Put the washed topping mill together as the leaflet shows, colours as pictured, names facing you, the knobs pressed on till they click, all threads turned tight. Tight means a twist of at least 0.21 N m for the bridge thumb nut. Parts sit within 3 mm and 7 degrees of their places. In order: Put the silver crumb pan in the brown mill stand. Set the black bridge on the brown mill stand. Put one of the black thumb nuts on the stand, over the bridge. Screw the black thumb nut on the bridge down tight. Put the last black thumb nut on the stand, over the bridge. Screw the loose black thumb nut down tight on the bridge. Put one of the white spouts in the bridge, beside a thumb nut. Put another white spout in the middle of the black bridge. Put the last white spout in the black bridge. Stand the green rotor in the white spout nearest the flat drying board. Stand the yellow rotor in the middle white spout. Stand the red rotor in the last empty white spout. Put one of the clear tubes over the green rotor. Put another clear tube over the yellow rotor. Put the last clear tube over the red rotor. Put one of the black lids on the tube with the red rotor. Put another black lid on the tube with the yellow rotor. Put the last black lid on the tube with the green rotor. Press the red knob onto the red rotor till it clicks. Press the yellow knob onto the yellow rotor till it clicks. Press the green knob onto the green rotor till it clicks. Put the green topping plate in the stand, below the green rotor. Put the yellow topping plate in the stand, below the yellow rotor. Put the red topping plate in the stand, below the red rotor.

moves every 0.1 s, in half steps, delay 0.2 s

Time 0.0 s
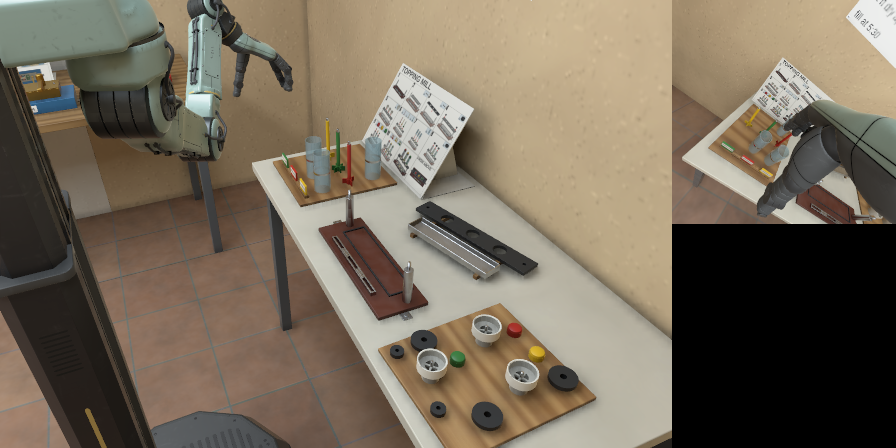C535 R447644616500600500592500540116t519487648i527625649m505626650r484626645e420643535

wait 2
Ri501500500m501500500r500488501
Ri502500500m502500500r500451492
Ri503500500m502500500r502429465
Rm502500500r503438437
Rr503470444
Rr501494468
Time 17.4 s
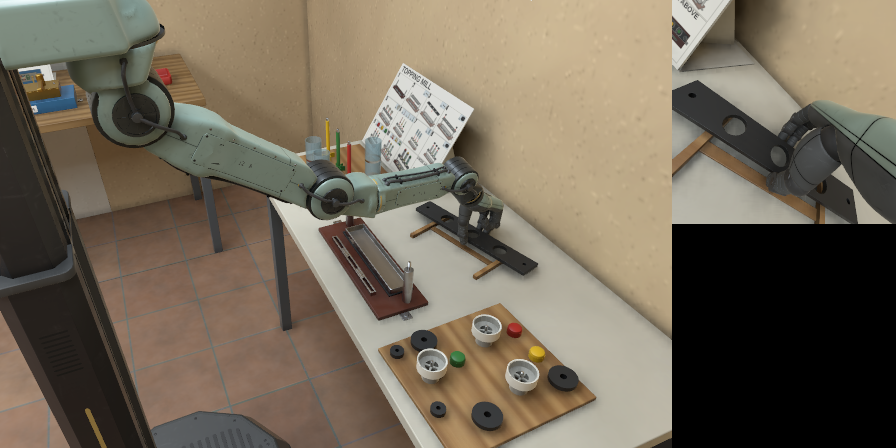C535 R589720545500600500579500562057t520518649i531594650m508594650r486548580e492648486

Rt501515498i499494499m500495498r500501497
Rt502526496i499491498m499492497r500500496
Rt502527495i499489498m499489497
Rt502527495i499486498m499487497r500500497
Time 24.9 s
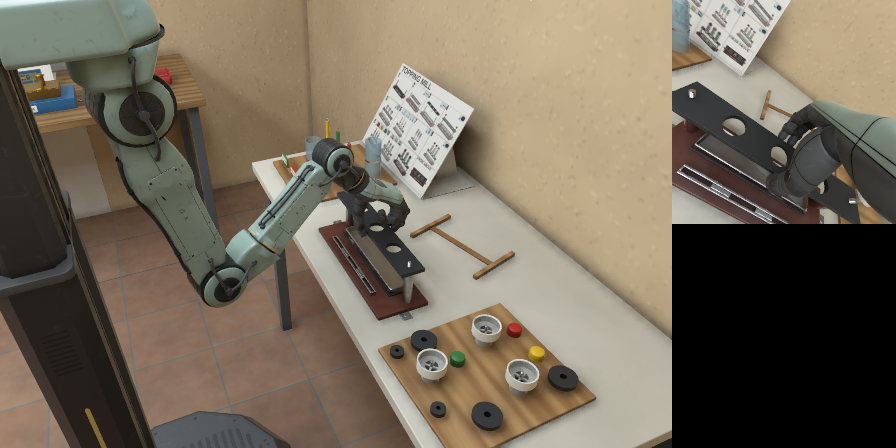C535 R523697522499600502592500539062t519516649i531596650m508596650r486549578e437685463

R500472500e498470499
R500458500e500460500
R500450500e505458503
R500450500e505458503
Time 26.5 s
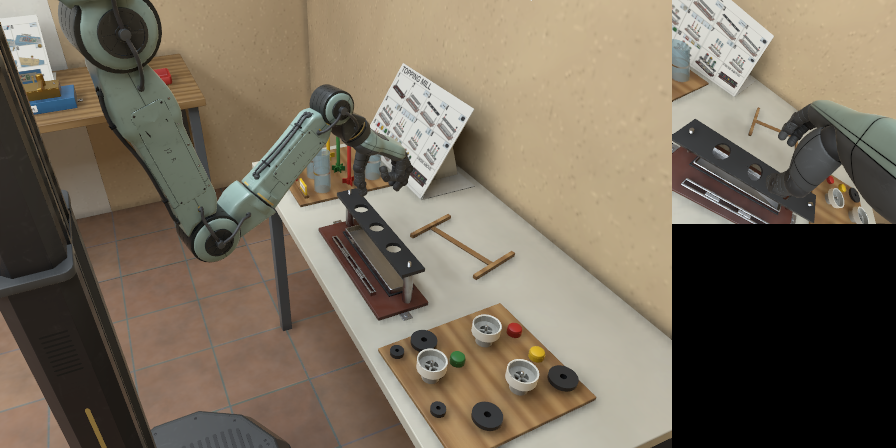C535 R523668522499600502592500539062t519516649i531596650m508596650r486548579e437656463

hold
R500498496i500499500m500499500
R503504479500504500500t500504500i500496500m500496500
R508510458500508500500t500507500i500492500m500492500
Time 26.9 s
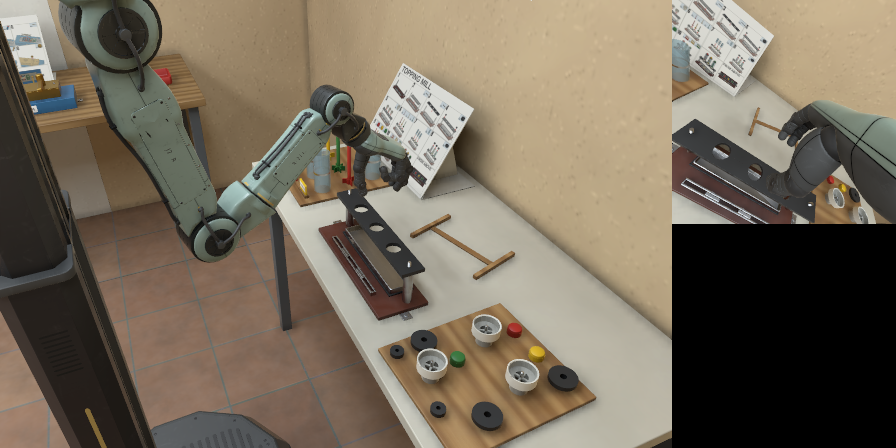C535 R523668522499600502592500539062t519516649i531596650m508596650r486548579e437656463

R511516437498510499500t500510500i500490500m500490500
R514520420499512497500t500510500i500494500m500495500
R517522408499514497500t500503500i500495500m500495500
R518524402498514499500t500503500m500497500
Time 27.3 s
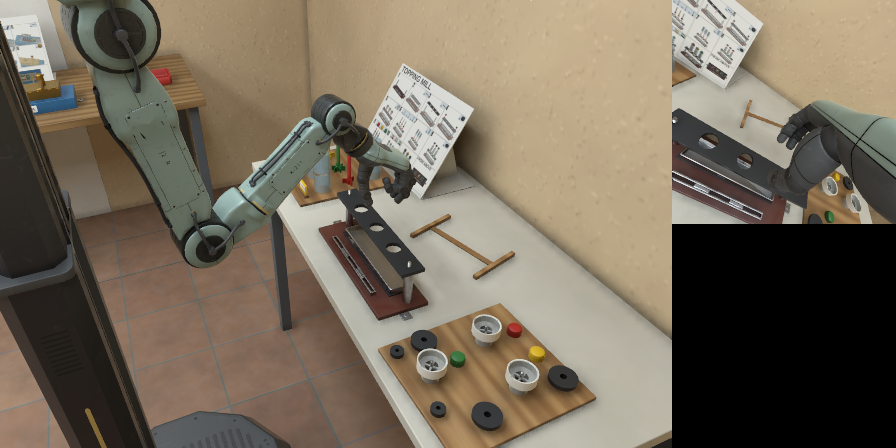C535 R525671511500600502594500533045t519523649i531588650m508588650r486548579e435656460

R519526400498514499500i500497499m500498499
R518526402498516499500t501509498i499494498m500495498r500500498
R517526399498516499500t500501500i500499500m500499500r500500501
R519524400499516497500t500503499i500498500m500498500r501500500
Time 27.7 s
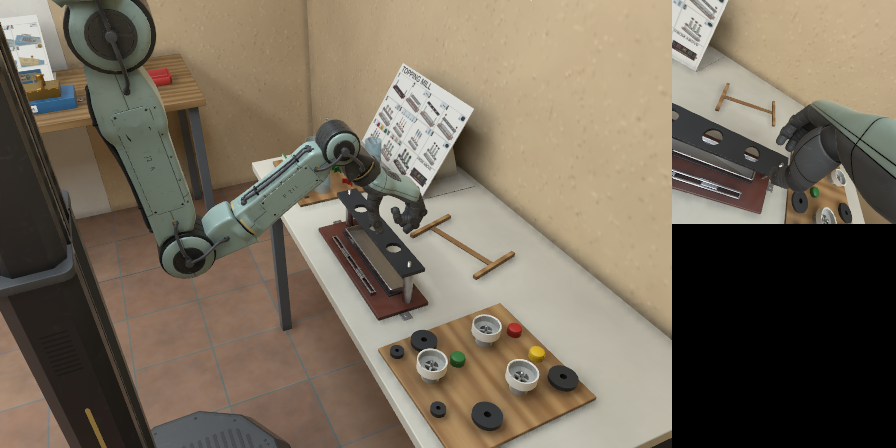C535 R530676490501600502597499523038t520527649i531583650m508584650r486548579e428658454

R519526400499516497500t499497501i500503501m500502501r500500501
R519526400497516498500
R519526400497516498500
R519526400497516498500
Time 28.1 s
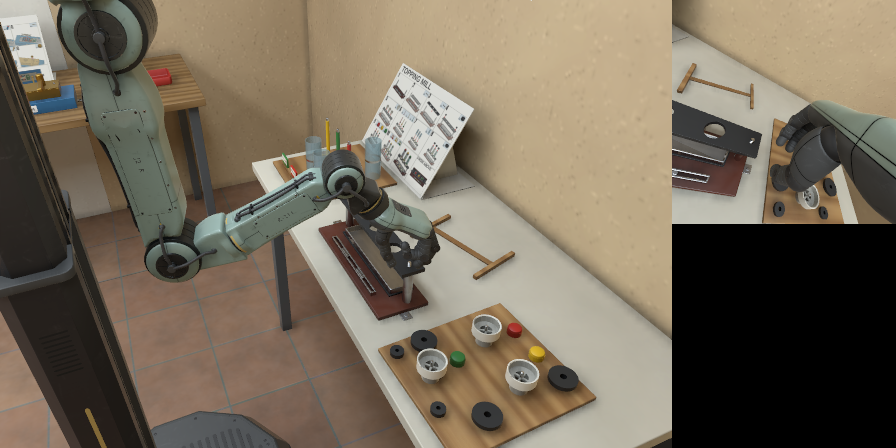C535 R534682468502600502599498511034t520530648i531582650m508583649r487548579e424658452

R517524399497516498500
R519524400498516499500
R519524400498516499500
R522526399498516496500
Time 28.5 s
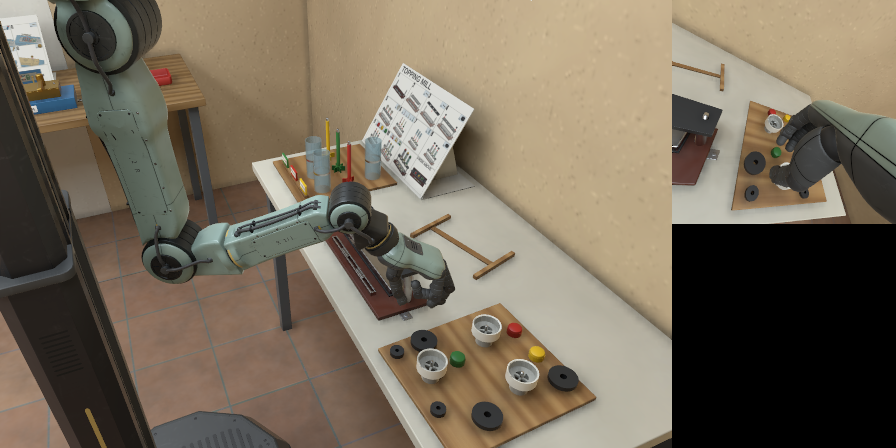C535 R538688446503600501600497499036t519529649i530584650m508584650r486548579e424658451

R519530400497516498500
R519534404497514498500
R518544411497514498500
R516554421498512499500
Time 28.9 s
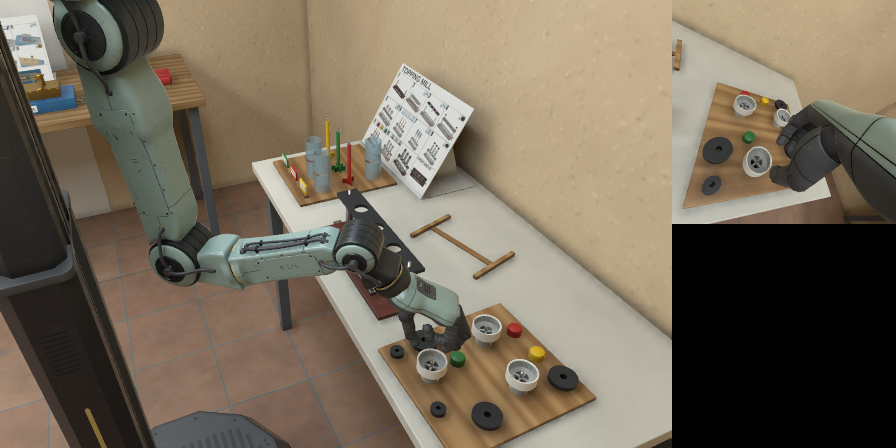C535 R541693426504600501599496489036t519529649i530584650m508584650r486548579e429657448

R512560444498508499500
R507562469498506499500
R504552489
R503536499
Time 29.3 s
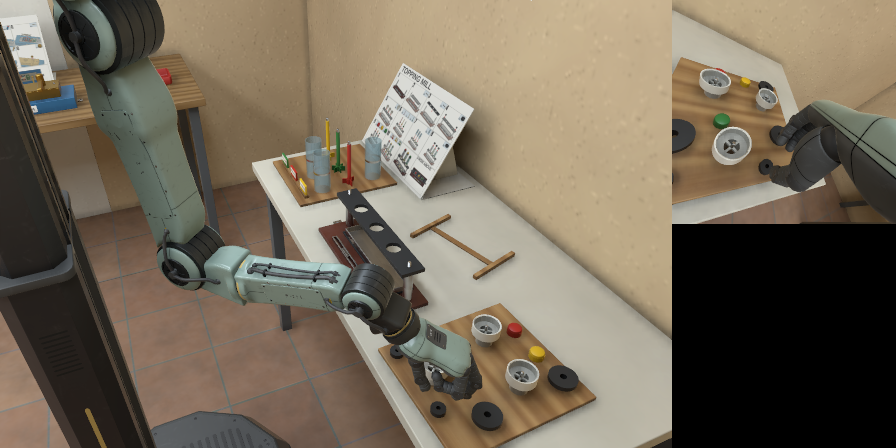C535 R545706408504600500598496480036t519529649i530584650m508584650r486548579e433657445

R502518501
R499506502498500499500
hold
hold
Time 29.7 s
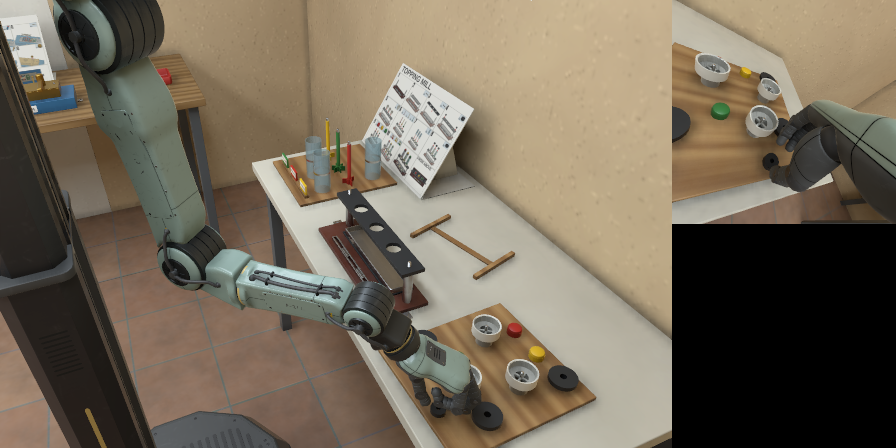C535 R545713407505600499598495479036t519529649i530584650m508584650r486548579e434657445

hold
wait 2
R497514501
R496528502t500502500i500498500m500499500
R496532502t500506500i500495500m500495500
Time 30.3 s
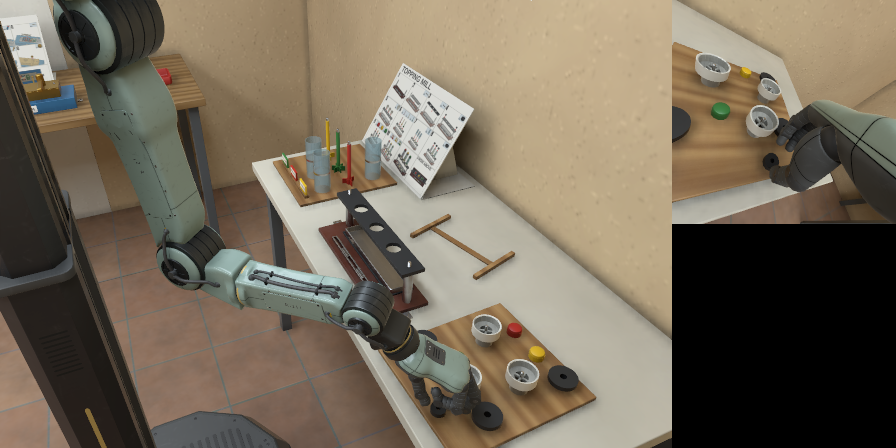C535 R545713408505600499598495479036t519529649i530584650m508584650r486548579e433657445

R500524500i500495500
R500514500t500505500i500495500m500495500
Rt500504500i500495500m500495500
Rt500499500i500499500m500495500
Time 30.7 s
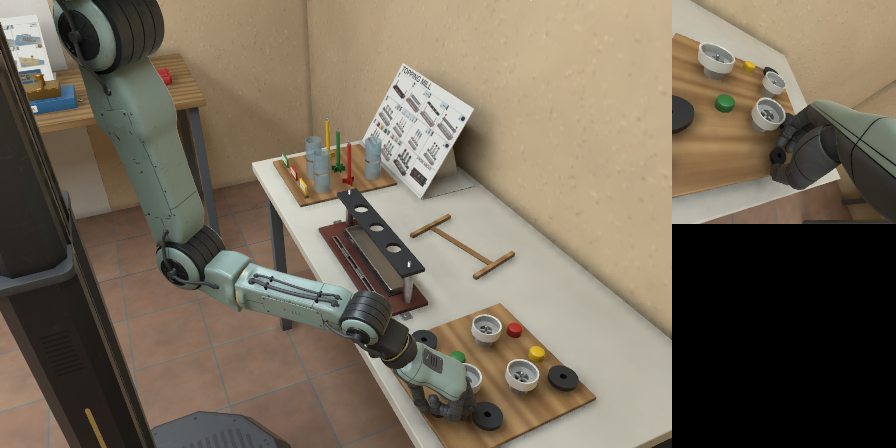C535 R544719408505600499598495479028t519533649i530580650m508580650r486548579e433657445

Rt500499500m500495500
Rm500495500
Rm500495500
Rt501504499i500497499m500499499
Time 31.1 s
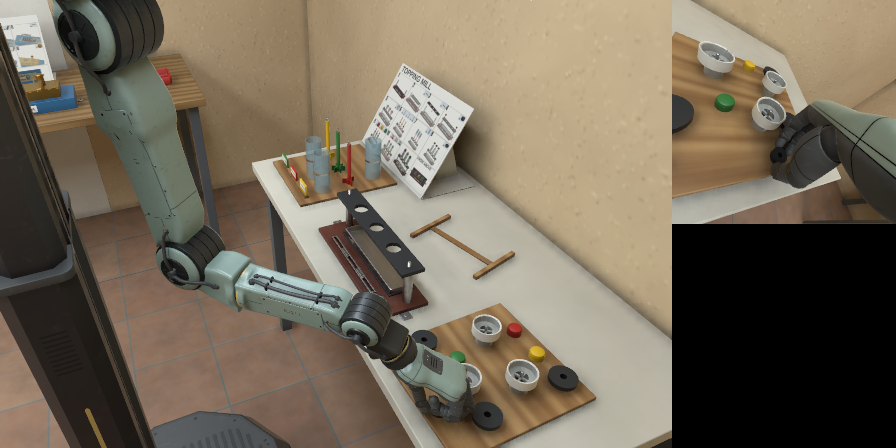C535 R545719408505600499598495479024t519533649i531578650m508575650r486548579e433657445

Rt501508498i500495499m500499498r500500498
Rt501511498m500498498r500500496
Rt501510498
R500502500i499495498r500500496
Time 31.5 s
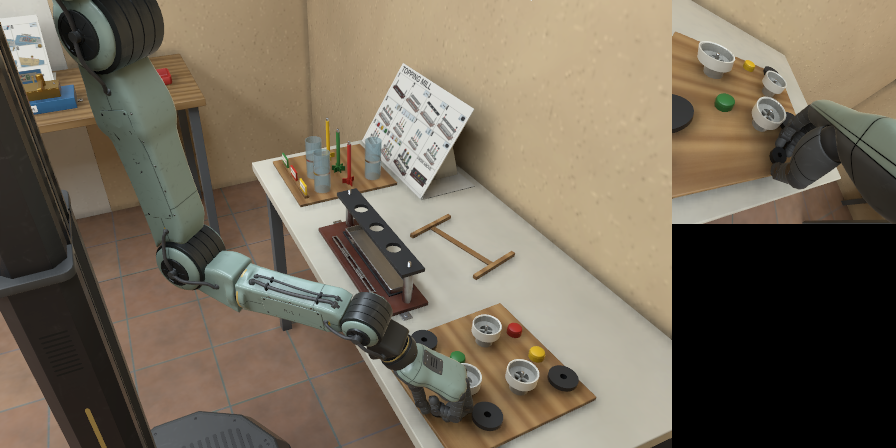C535 R544719408505600499598495479022t519534648i531577650m508573649r486548579e433657445

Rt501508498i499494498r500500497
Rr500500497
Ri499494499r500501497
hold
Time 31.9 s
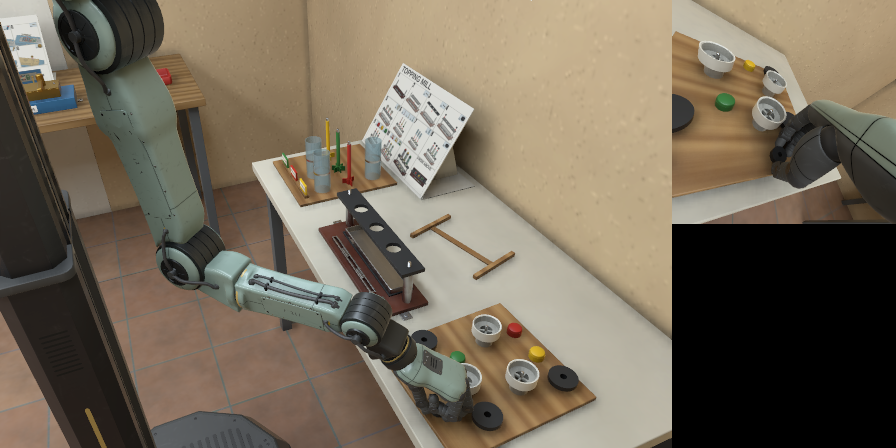C535 R544719408505600499598495479021t519536648i531578650m508573649r486548575e433657445

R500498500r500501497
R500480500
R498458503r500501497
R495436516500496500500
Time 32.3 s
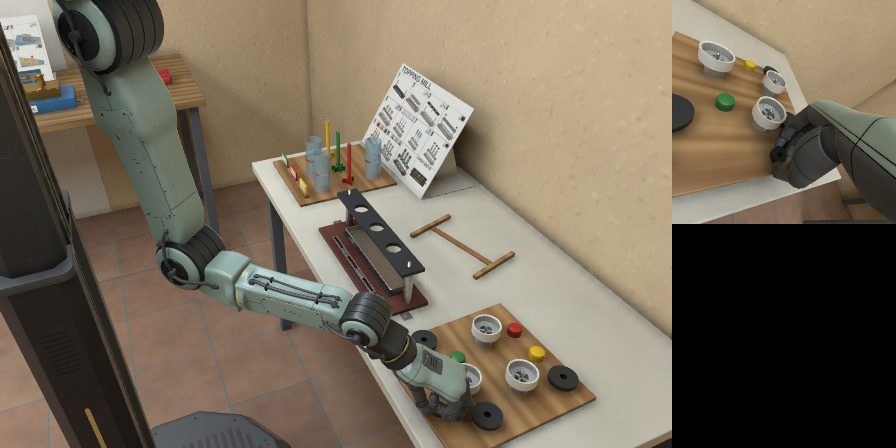C535 R544719408505600499598495479021t519536648i531578650m508573649r486549571e433657445

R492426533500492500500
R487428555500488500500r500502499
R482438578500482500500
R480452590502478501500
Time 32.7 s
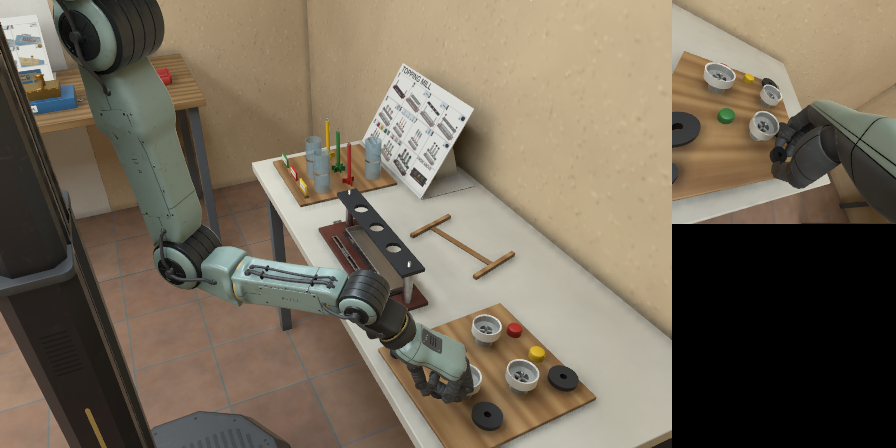C535 R544709410505600499598495481021t519536648i531578650m508573649r486550568e431657446

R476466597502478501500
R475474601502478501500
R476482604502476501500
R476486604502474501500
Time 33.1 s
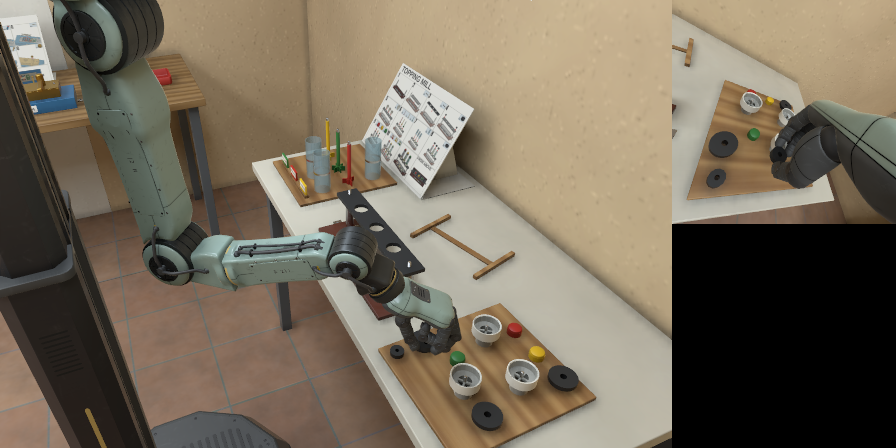C535 R539695430506600499600494496021t519536648i531578650m508573649r486552567e424658450

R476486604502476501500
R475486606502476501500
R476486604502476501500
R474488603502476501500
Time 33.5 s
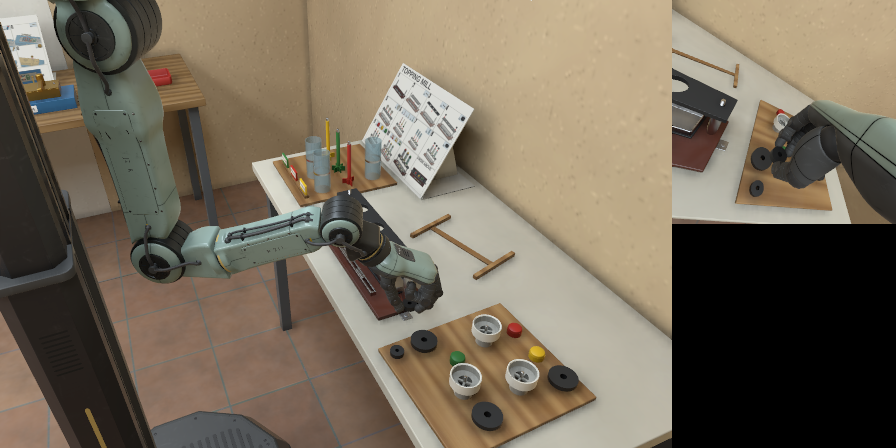C535 R534692452505600500599495514021t519536648i531578650m508573649r486552567e418658451

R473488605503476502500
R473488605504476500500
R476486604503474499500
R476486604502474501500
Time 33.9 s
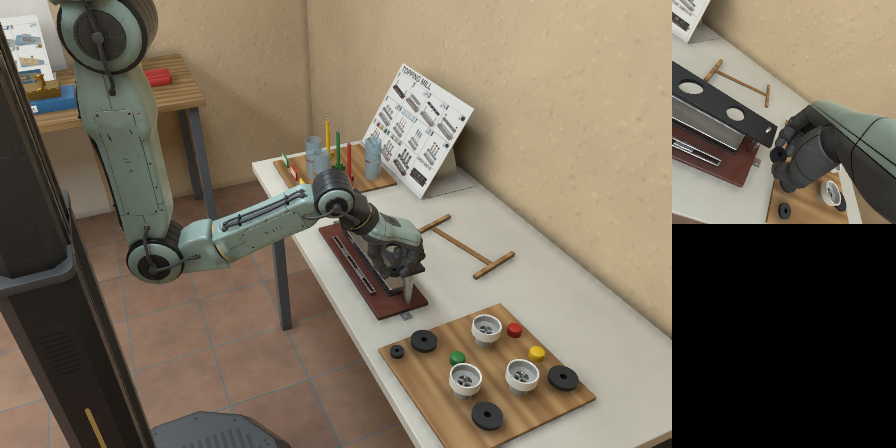C535 R529689472505600500596495529021t519536648i531578650m508573649r486552567e416658451

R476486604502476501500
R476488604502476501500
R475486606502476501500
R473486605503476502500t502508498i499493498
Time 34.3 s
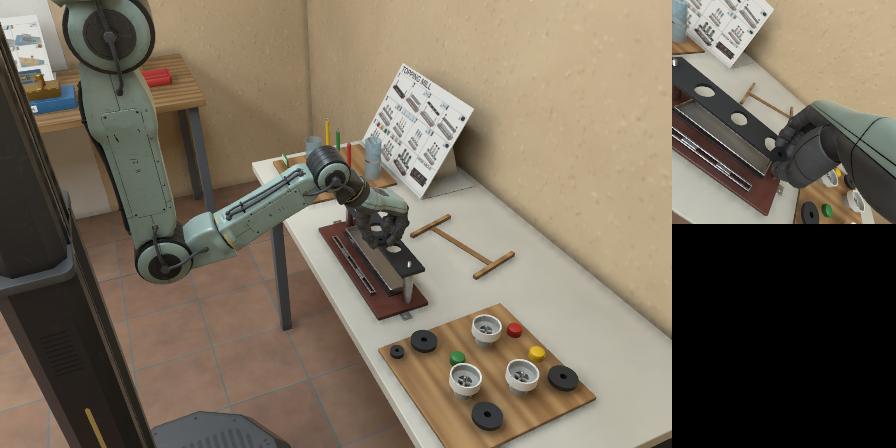C535 R523686497505600501588495547021t519536648i531578650m508573649r486552567e419658451

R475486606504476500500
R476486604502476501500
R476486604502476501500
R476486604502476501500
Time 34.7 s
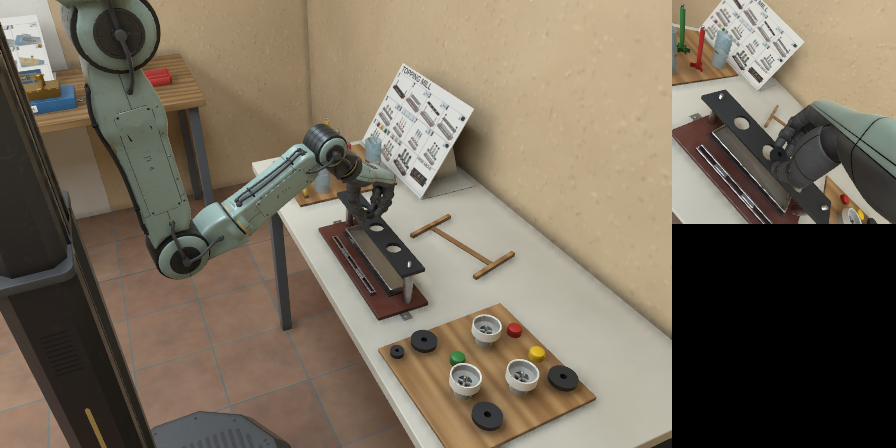C535 R517683520504600503578495562021t519535648i531577650m508572649r486552567e425658454

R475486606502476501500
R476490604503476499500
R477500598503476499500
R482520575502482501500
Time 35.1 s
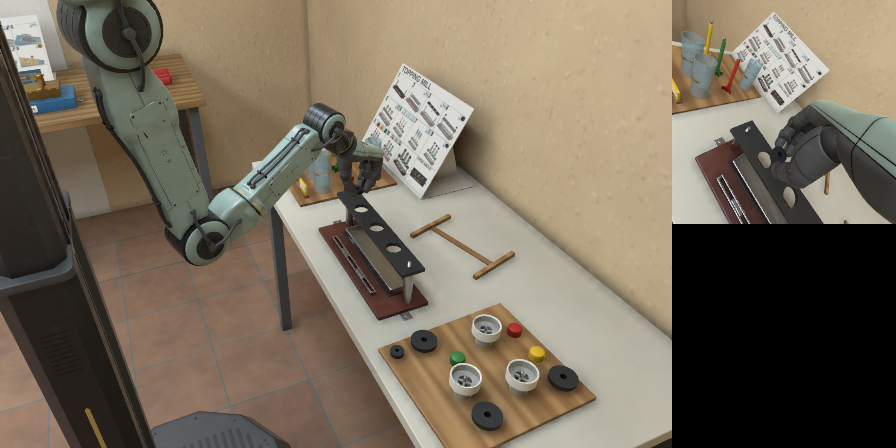C535 R512680543503600503566496575021t519535648i531577650m508572649r486552567e433656463

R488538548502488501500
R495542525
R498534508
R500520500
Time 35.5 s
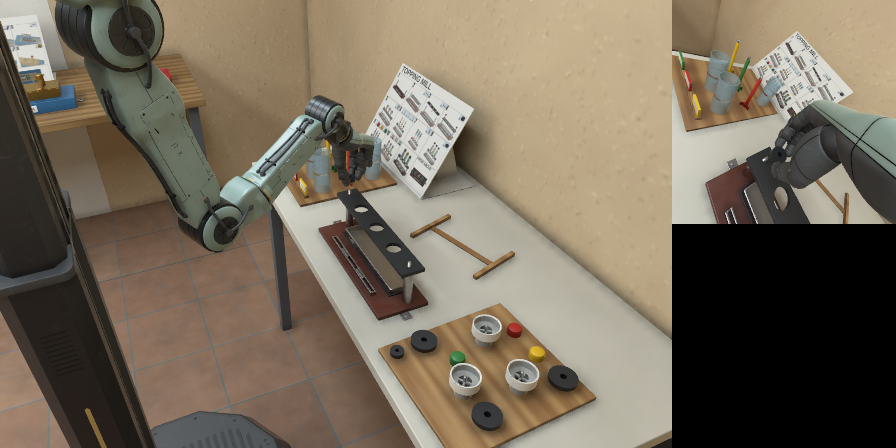C535 R508684559503600503555496583021t519535648i531577650m508572649r486552567e437655470

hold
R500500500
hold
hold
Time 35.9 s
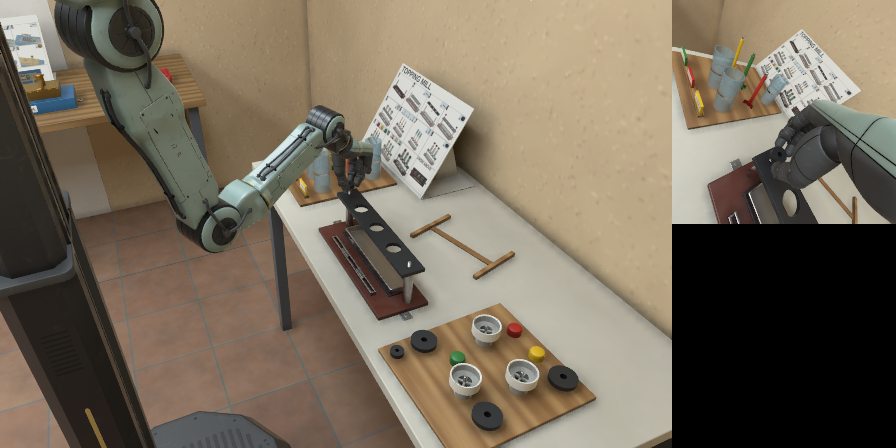C535 R508688560503600504555495583021t519535648i531577650m508572649r486552567e437655469

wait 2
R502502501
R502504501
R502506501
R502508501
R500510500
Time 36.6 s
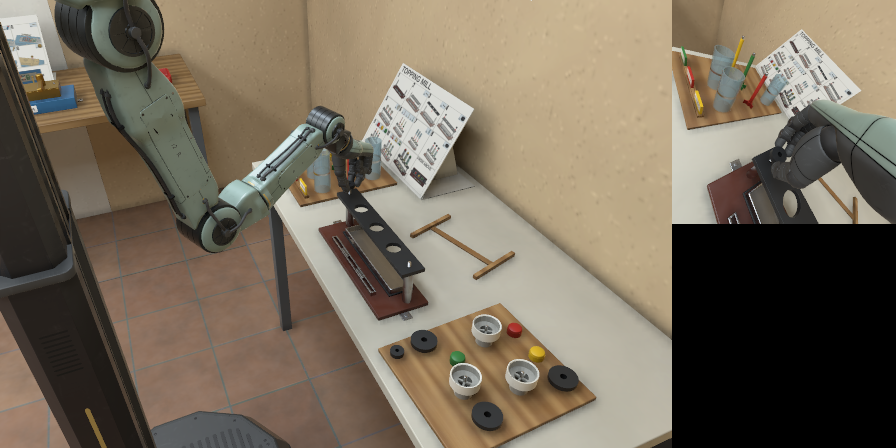C535 R508689560503600504555495583021t519535648i531577650m508572649r486552567e437655469

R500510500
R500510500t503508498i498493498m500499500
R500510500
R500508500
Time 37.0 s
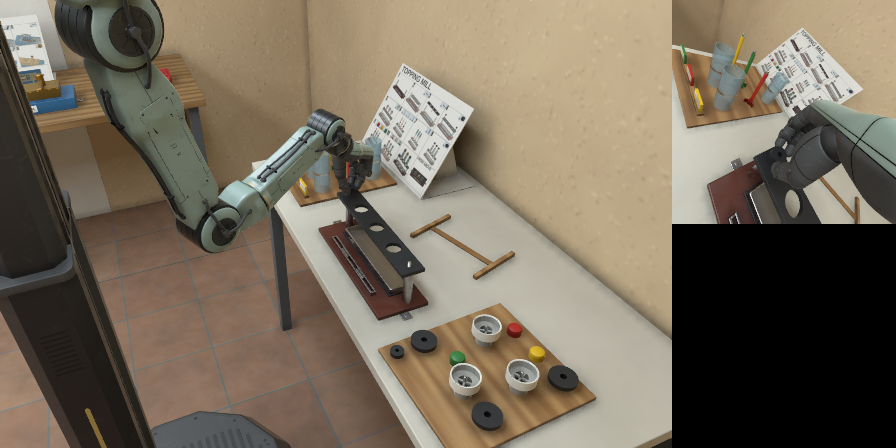C535 R508691560503600504555495583021t519535648i531577650m508572649r486552567e437655469

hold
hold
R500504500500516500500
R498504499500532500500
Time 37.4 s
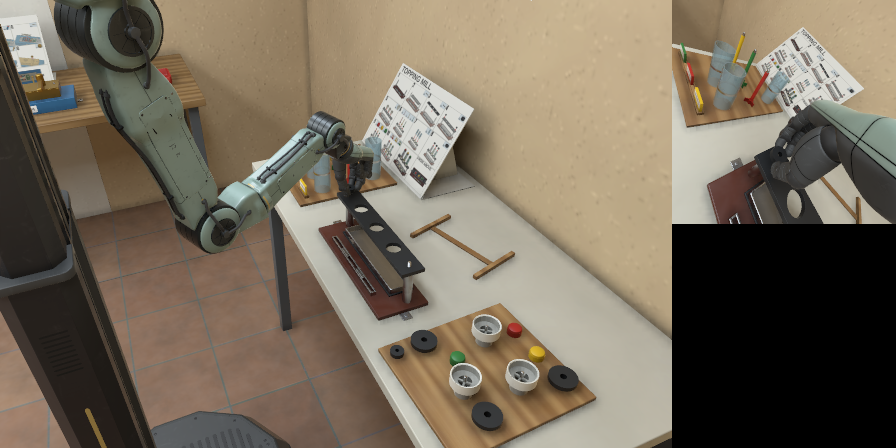C535 R508692560503600504555495583021t520535648i530577650m508572649r486552567e436655469

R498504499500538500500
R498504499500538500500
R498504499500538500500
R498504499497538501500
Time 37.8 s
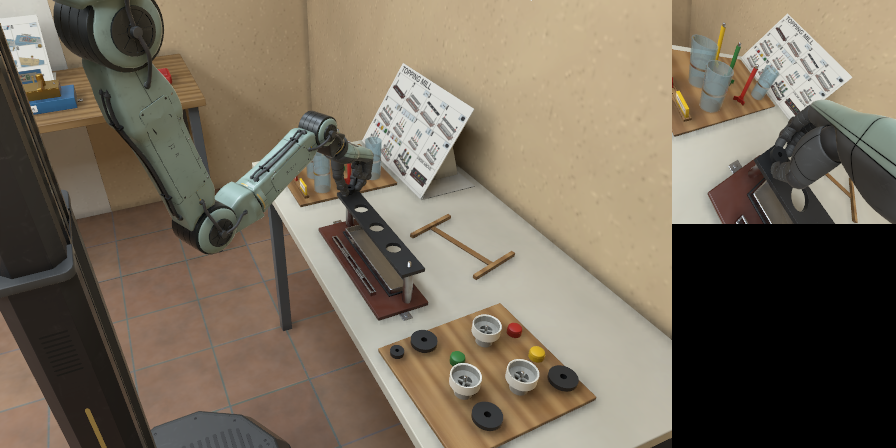C535 R508692560504600504569494572021t520535648i530577650m508572649r486552567e434655469

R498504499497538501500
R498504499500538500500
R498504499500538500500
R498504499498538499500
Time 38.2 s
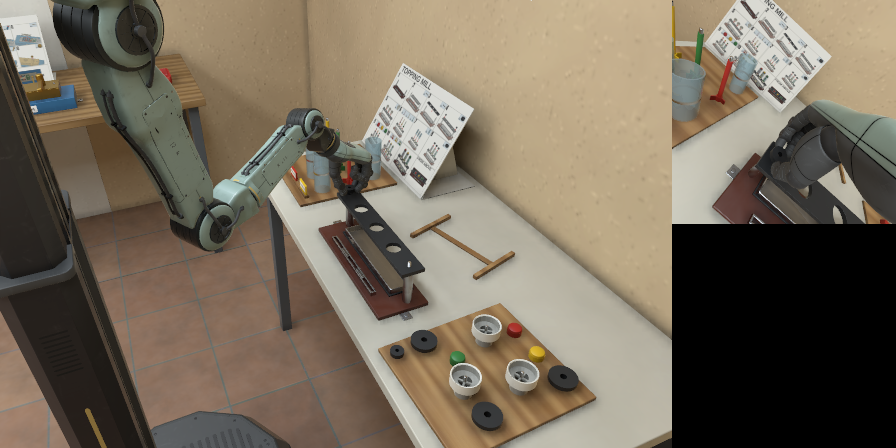C535 R508692560504600503587495549021t520535648i530577650m508572649r486552567e433655471

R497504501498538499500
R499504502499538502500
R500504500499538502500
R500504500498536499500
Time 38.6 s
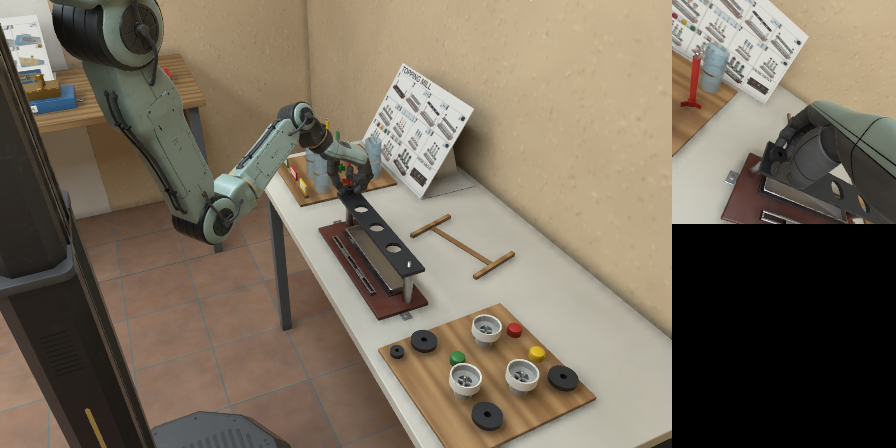C535 R507692560505600502597494523021t520535648i530577650m508572649r486552567e434654475

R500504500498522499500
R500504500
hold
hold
